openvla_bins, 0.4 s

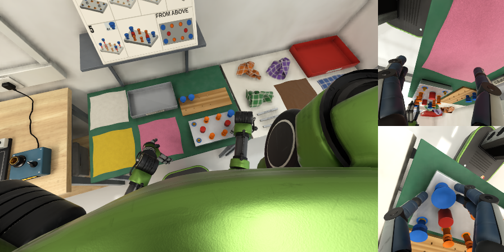R 293 16 930, -2 43 90, -64 69 -34, 51, tips 0 -35 145, 12 34 147, -12 34 146. L -149 137 856, 28 15 95, -58 -76 29, 126, tips 0 75 145, 12 -74 147, -12 -74 147. Base. Head -15 69. Camera 1730, 0 -36 -93

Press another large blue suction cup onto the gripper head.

128 126 126 128 128 128 104 128 128 128 128 128 128 128 128 128 128 128 128 128 128 128 255 128 128 128 128 128 128 128 128 128 128 128 128 128 128
